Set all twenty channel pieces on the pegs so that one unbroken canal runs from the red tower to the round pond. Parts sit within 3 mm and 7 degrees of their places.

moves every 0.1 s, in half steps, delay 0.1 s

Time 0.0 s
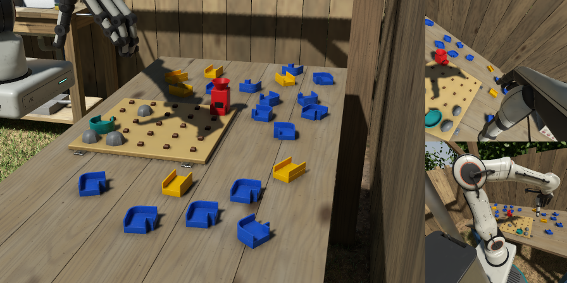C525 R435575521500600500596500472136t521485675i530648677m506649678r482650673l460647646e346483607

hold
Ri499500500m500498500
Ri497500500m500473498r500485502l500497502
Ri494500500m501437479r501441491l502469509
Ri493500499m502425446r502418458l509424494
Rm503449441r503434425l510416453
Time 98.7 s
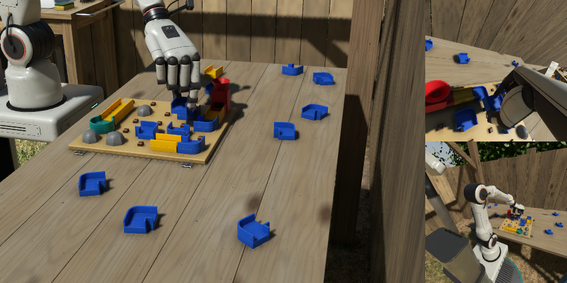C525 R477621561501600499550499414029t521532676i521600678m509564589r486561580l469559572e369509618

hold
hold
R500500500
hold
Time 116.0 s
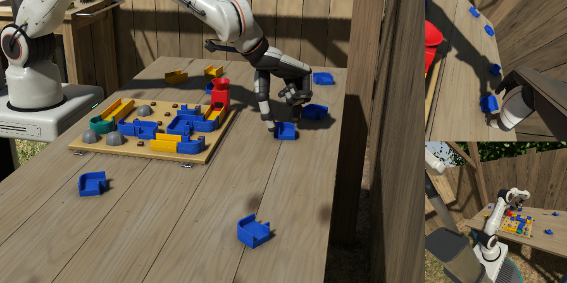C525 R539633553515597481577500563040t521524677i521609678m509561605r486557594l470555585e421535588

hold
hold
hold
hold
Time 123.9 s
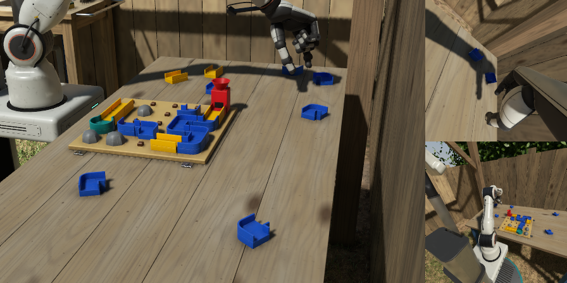C525 R563620636529591471569501573036t522527676i521606678m509562605r486557594l469555585e427533623

R573508594498492494500
R568512588498492494500
R543522554498494494500
R519526523500496494500
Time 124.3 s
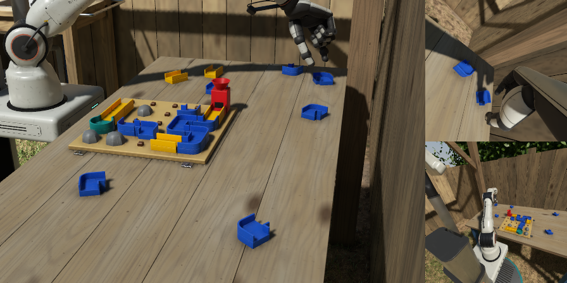C525 R578622654532590470565502576036t522527676i521606678m509562605r486557594l469555585e438545630

R506516504
hold
R498500498
hold
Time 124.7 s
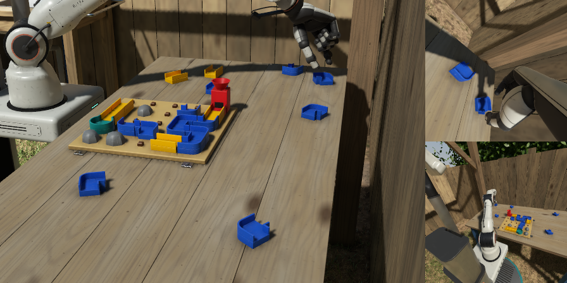C525 R581626657534589471564501577036t522527676i521606678m509562605r486557594l469555585e440549631

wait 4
R498496498
hold
hold
hold
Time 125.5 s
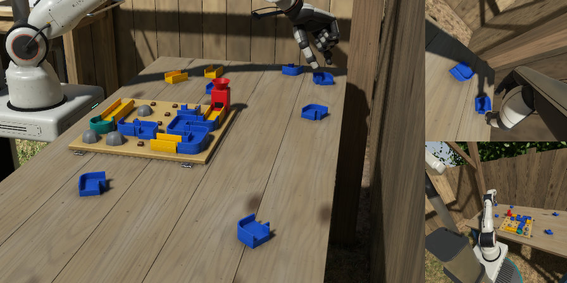C525 R581626657535589471564500577036t522527676i521606678m509562605r486557594l469555585e440549631

R498508494t500497500i500502500
R500522492
R500532492i500502500
R500532496
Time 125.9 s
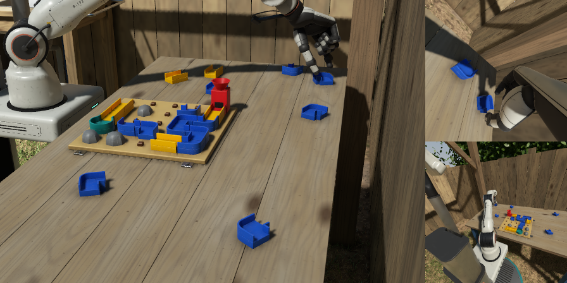C525 R581630656535589471564500577039t521525676i521608678m509562606r486557594l469555585e440550630

R498522498
R496514500
R498504500
hold
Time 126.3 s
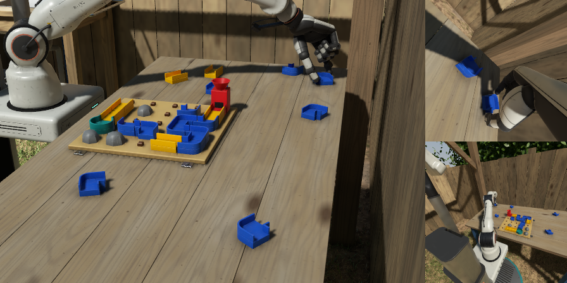C525 R581635656535589471564500577040t522524676i521609678m509562606r486557594l469555585e441551630

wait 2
R498498498t500506500i500495500
R498500498
Rt500505500i500495500
R496500500t500504500i500495500
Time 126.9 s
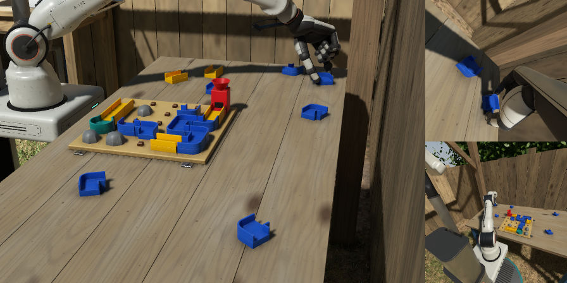C525 R581635656535589471564500577033t522529676i521605678m509562606r486557594l469555585e442552630

R496500500t500504500i500495500
R498496498t500504500i500499500
R498480498i500496499m500500499r500500499l501500499
R496458496500502500500t501507499i501490498m500500496r500500496l501501497
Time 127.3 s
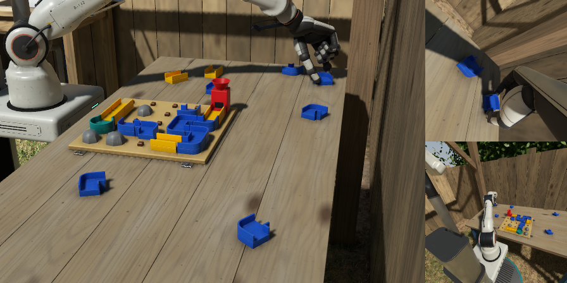C525 R581635656535589471564500577029t521532677i522603678m509562605r486557594l469555585e441551630

R483428487500512500500t501511498i501486497m500499495l501501496
R463410476500524500500i501488498m500500495r500500496l501501496
R440412459500534500500t500513498i501487498m500500495r500500496l501501496
R421432444500540500500m500500496r500500496
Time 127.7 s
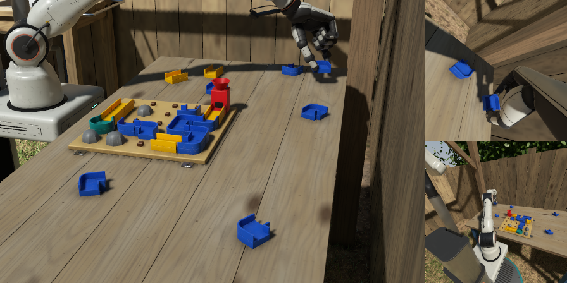C525 R578622653532589468570500571027t522532677i522601678m509561600r486557589l470556580e436543630

R411450433500544500500m500500496r499501496l500501497
R405458429498544502500m500500496r499501496l500501497
R403468429498544504500t501512497m500500496r500501496l500501497
R404474427498544504500m500501496r500501496l500501497
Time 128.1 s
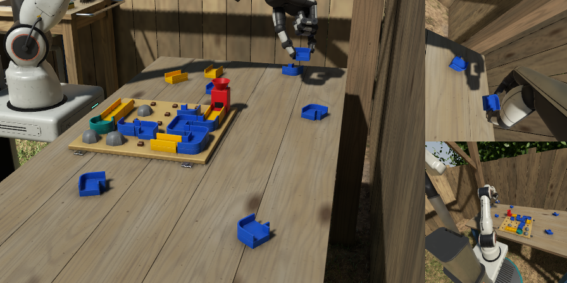C525 R559610639522589461589498546027t521532677i521601678m509562594r486558584l470558576e418526628

R404480425498544502500
R402484425498544502500t501512498m500502498r499502498l500501498
R404488425496544504500
R402490423496546504500
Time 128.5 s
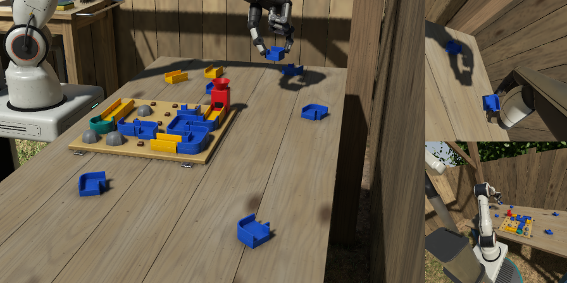C525 R534606622507590456599498512028t521532676i521600678m509563590r486560580l469559573e398515624

R402494423498544504500
R404498425498544504500
R402500423498544504500
R402502423498544504500
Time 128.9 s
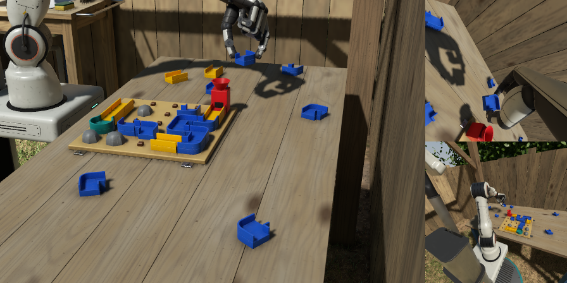C525 R515605607494590456598499483029t521532676i521600678m509564590r485560580l469559572e389512622

R402506421498544504500
R404510423498544504500
R402514423498544504500
R402518423500544504500
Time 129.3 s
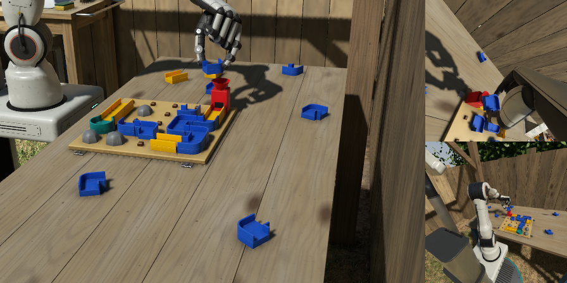C525 R491606589478590462586499449029t521532676i521600678m509564590r485560580l469559572e376510620

R402524421500546504500
R406532423498544504500
R412546427498544504500
R423554438498540504500
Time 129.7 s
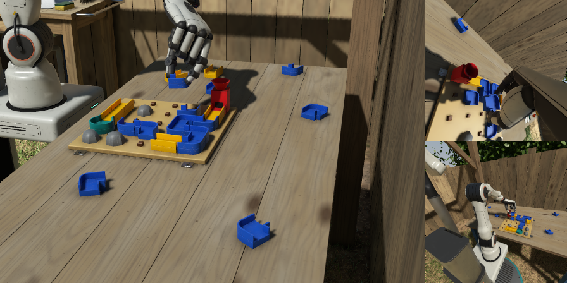C525 R469612573467590472565500424029t521532676i521600678m509564590r485560580l469559572e372509619

R452552462498526504500
R477544483498512504500
R492526496498504502500
hold
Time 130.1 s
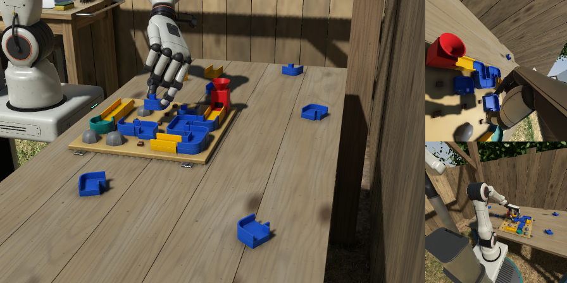C525 R460623567461589478551501414029t521532676i521600678m509564590r485560580l469559572e376510618

hold
hold
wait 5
R500500500
hold
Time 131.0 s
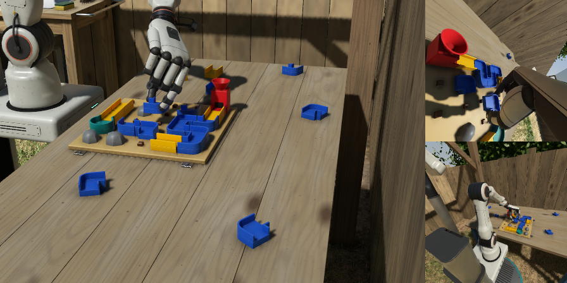C525 R460623567461589477551500414029t521532676i521600678m509564590r485560580l469559572e377510618

hold
hold
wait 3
R498508500
R500516500
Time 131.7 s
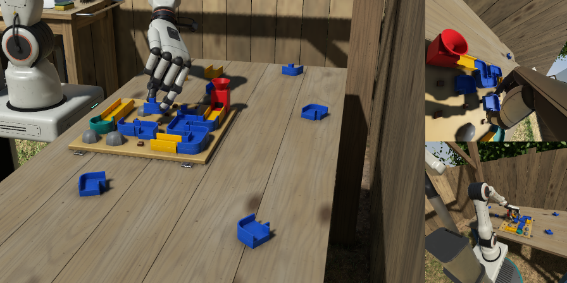C525 R461623567461589477551500414029t521532676i521600678m509564590r485560580l469559572e377510618

R500522498
R500528498
R498528500
R498522500
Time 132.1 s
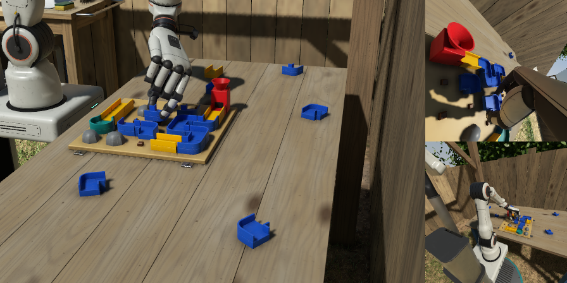C525 R461629567461589477551500414029t521532676i521600678m509564590r485560580l469559572e380510618

R498516500
R498512500
R500506500
hold
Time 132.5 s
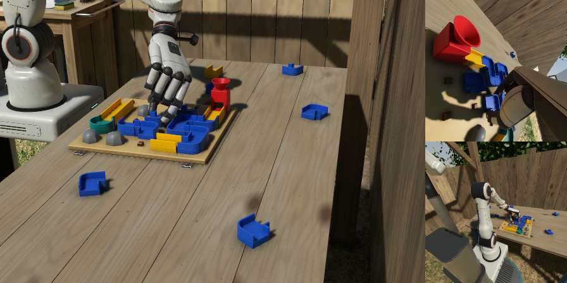C525 R461632567461589477551500414029t521532676i521600678m509564590r485560580l469559572e382511617

hold
Rt501509498i501491498m500500499r500501499
Rt500503500i500497500m500500499
Rt500499500i500501500m500500501r500499500
Rt500499500i500501500m500500501r500499500
Rt500498500i500502500
Rt500498500i500502500
R498500500t500497500i500503500
Rt501498500m500499503r500499502l500499502
Rm500499508r500496504l501498505
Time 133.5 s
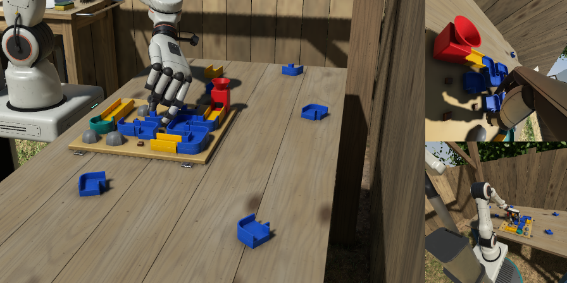C525 R461633567461589477551500414034t520529676i521604678m509564590r486560580l469559572e383511617

Rm500498510r500498508l502496506
R498496500m500500508l501498507
R498480500m500500503r500499505
R496462492500498498500m500500503r500500503l500501504
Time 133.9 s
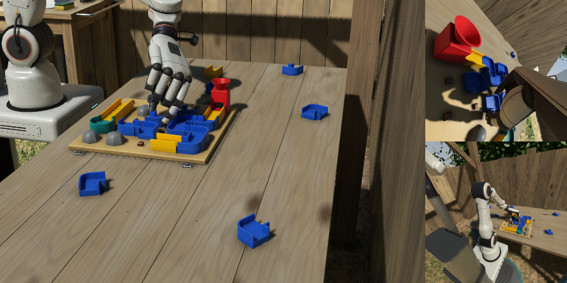C525 R460632567461589477551500414035t521528676i521606678m509562601r486557588l470556580e381511618

R484452455504492494500m500500503r500500503l500500503
R468454416509488488500m500500503r500500503
R457464396511484485500m500500502r500500503l501499502
R457476392509484484500m500500502r500501502
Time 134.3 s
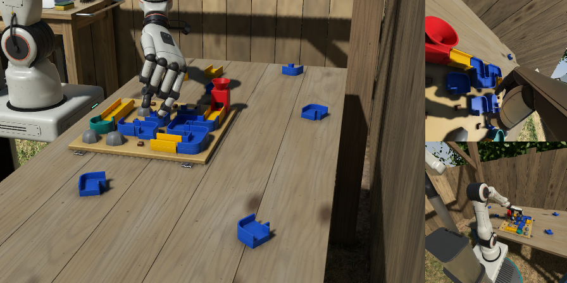C525 R458624558466592478556501417035t521528676i521606678m509562604r486556592l469556584e371509618

R459484394509486484500
R461488396509486486500
R465492406507486486500
R470494418505488488500
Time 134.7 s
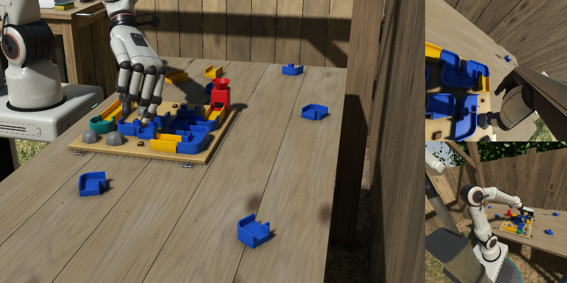C525 R450621535478596484565502424035t521528676i521606678m509562605r486557594l470555585e364509621

R473494431504490490500
R475496435504492492500
R477498435504492492500
R475500437504492494500
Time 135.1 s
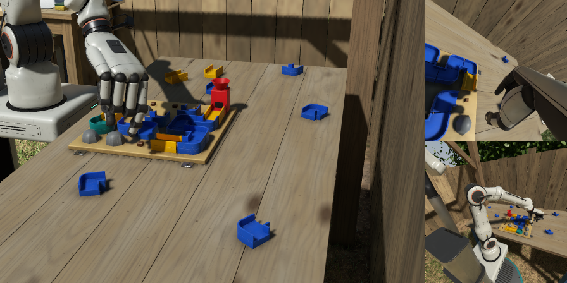C525 R445620520487598488571501430035t521528676i521606678m509562605r486557594l470555585e367509619

R475500435504492492500
R475500433506490492500
R474504427508490492500
R468510412510488491500
